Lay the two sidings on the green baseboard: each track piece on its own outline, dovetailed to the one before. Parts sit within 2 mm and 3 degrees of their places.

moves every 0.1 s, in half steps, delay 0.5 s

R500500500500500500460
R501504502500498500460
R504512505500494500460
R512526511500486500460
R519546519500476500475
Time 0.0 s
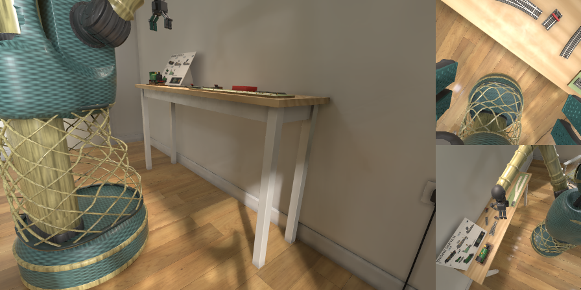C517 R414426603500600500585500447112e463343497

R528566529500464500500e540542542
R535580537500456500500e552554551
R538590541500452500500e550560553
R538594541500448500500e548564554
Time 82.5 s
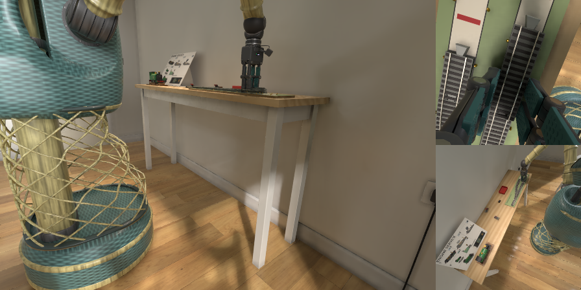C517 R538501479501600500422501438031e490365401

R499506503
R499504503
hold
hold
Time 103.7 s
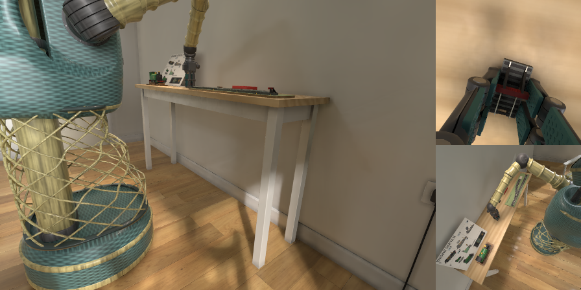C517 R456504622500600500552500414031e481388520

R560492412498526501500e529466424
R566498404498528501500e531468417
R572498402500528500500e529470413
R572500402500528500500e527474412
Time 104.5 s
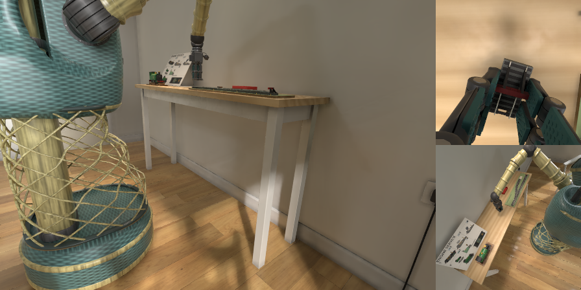C517 R472493600500600500532500405031e489375497

R569500401498528501500e512486412
R571500400497530499500e510488413
R569498401497528499500e507492414
R570498403497528499500e505494415
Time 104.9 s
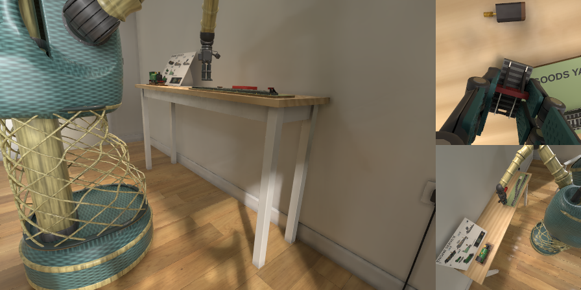C517 R488493578500600501511501401031e495370477

R571500400499528498500e503496415
R572498402499528498500e499498416
R569498401498530501500e498502419
R569498401498528501500e496504421
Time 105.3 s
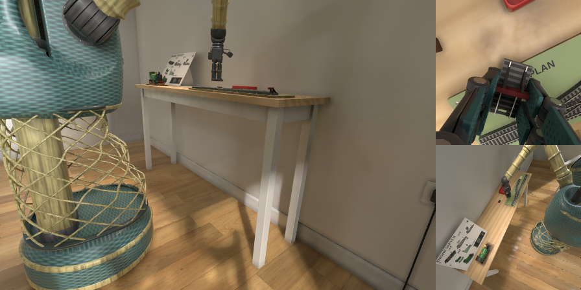C517 R504493556500600501488501401031e498367457

R571498400497528499500e495504424
R570500403497528499500e494508428
R570500403497528499500e492510429
R571498400497528499500e491510432
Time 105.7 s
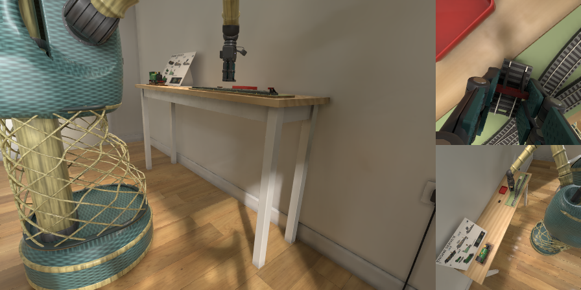C517 R522493531500600501465501406031e499367432

R572498402497528499500e490510436
R567502408497528499500e491512446
R562506416497524499500e494514454
R548514433499518498500e499514469
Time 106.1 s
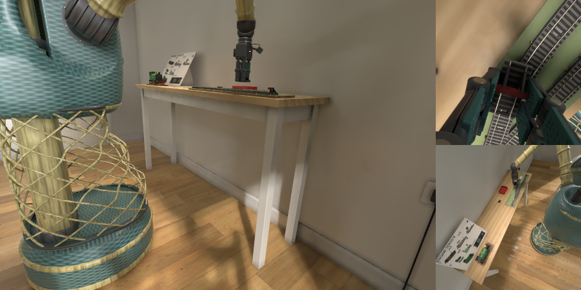C517 R535493512499600501448500415031e499368419

R537520451499514498500e503512482
R521522473497510499500e506510494
R509516489
R503508497
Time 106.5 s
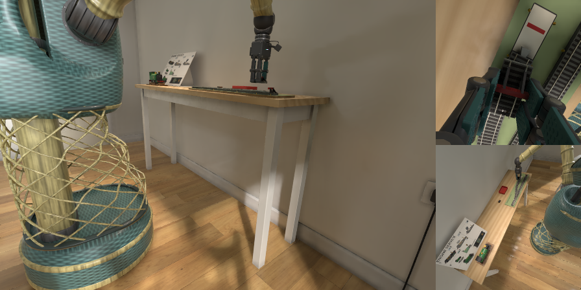C517 R551493490499600500430500428031e497372404

hold
hold
hold
hold
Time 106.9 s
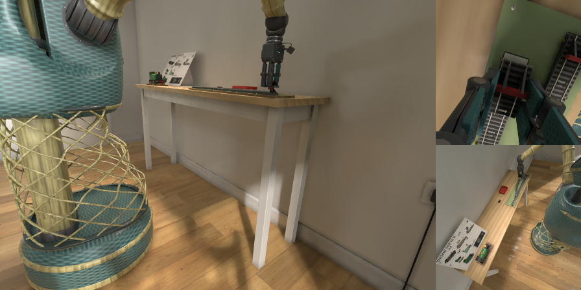C517 R559498479500600500422500437031e498375398

R499498503
hold
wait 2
R500504500
R498510501
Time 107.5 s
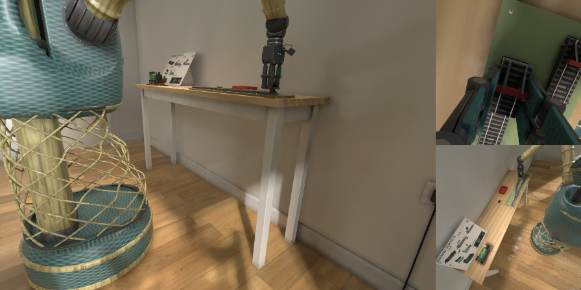C517 R560499478500600500422500437031e498375399

R499514503
R497512503
R499508504
hold
R501504502
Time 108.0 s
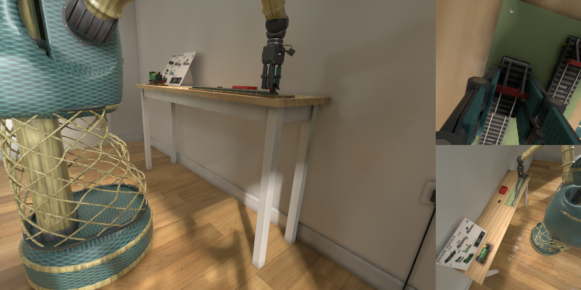C517 R559500478500600500422500437031e499376399

R497506499
R498506501
R499506503
hold
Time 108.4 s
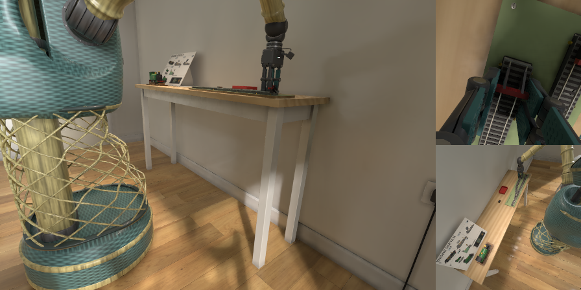C517 R559502479500600500422500437031e500376400

R498500501
hold
hold
hold
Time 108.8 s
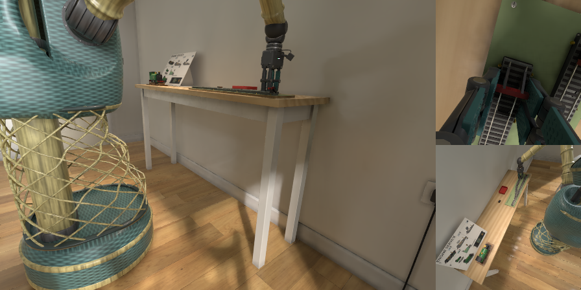C517 R559504479500600500422500437031e500377401

R500500500500500500513
hold
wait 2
R499496503
R499492503
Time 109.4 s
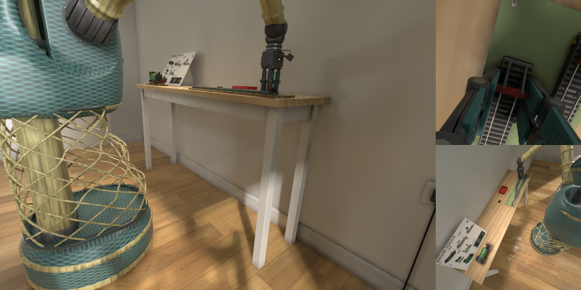C517 R559504479500600500422500437031e500377401

R498484501
R498470501e489494487
R500456500e484490482
R500444500e478482484
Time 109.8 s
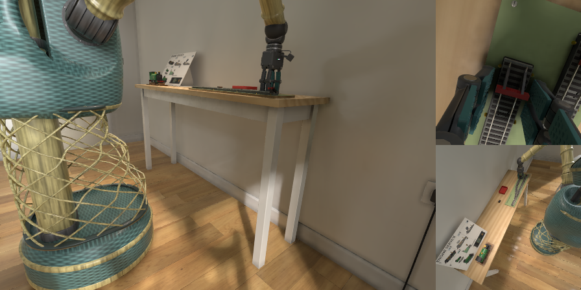C517 R559504479500600500422500437044e500377401

R498438501e477478486
R499440503e479480488
R500450500e482484491
R500468500500500500500e487490493
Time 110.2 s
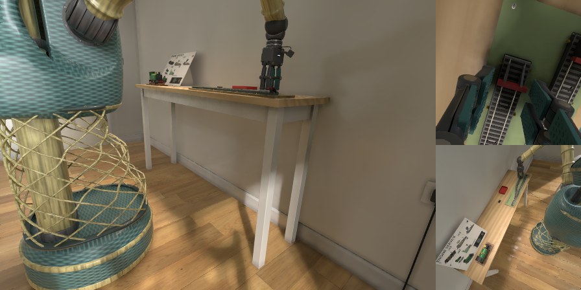C517 R559499479500600500422500437044e499376400

R498480501e492494496
R499490503e497498499
hold
hold
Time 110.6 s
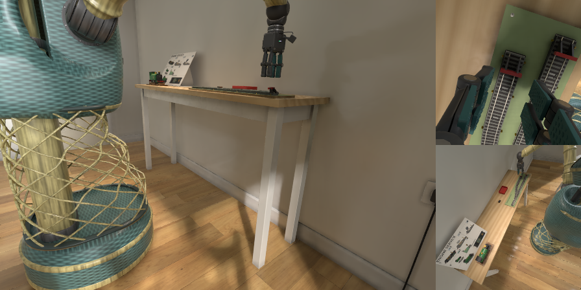C517 R559485479500600500422500437044e493371396

hold
hold
hold
hold
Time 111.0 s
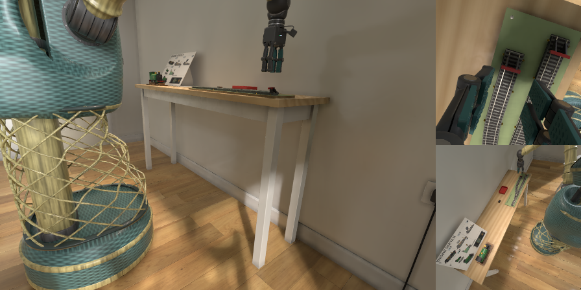C517 R559482479500600500422500437044e492370395

hold
hold
hold
hold
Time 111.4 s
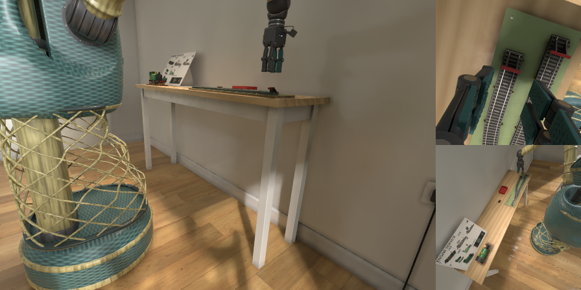C517 R559482479500600500422500437044e492370395

hold
hold
hold
hold
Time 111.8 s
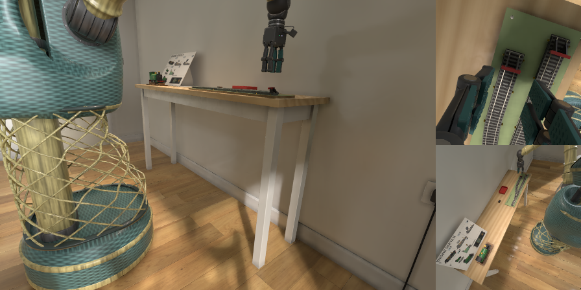C517 R559482479500600500422500437044e492370395

done
